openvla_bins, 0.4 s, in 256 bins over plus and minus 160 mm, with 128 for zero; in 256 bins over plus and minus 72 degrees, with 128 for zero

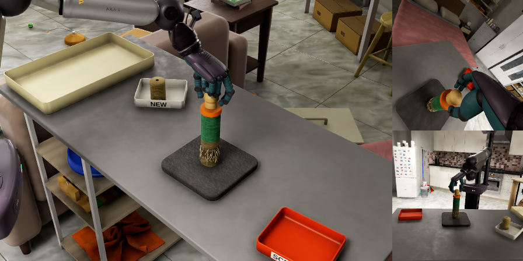R 40 -87 1187, -2 79 62, 91 27 -31, 45, tips 15 17 124, 23 77 125, 6 77 125, -10 40 66, -22 40 59. Base. Camera 889, 0 -80 -60

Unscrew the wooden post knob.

128 128 129 128 164 155 59 128 137 128 128 119 128 128 119 128 128 128 128 128 128 128 128 128 128
